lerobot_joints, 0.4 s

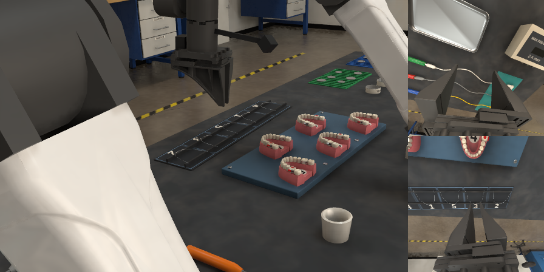R joints -6 38 58 81 88 -12, 459 -342 97, 5 4 -100, -12 99 3, 17. L joints 1 30 73 83 90 -1, 398 297 101, -9 0 -100, 2 100 0, 75. Camera 39 422 380, 48 -79 -38, -86 -50 -5
{"right_j1.pos": -5.6, "right_j2.pos": 38.3, "right_j3.pos": 58.4, "right_j4.pos": 81.0, "right_j5.pos": 87.7, "right_j6.pos": -12.3, "right_grip.pos": 23, "left_j1.pos": 0.6, "left_j2.pos": 29.5, "left_j3.pos": 72.8, "left_j4.pos": 82.5, "left_j5.pos": 89.9, "left_j6.pos": -0.7, "left_grip.pos": 100}

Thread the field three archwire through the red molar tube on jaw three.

{"right_j1.pos": -7.3, "right_j2.pos": 42.7, "right_j3.pos": 61.2, "right_j4.pos": 71.0, "right_j5.pos": 87.5, "right_j6.pos": -20.6, "right_grip.pos": 19, "left_j1.pos": 0.6, "left_j2.pos": 29.5, "left_j3.pos": 72.8, "left_j4.pos": 82.5, "left_j5.pos": 89.9, "left_j6.pos": -0.7, "left_grip.pos": 100}
